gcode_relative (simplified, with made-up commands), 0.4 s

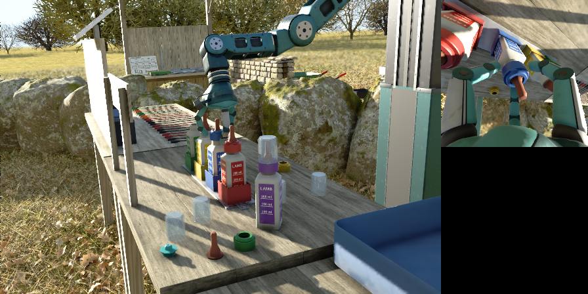R 604 -19 972, -1 -27 -96, -1 -96 27, 58, tips 0 -37 152, 32 19 152, -32 19 153. Base. Camera 1016 1096 1250, -34 -90 -26, -93 36 -5

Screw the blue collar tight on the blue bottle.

G91 G1 X-0.2 Y-0.2 Z-0.3 A0.2 B-0.1 C47.4 S58.2
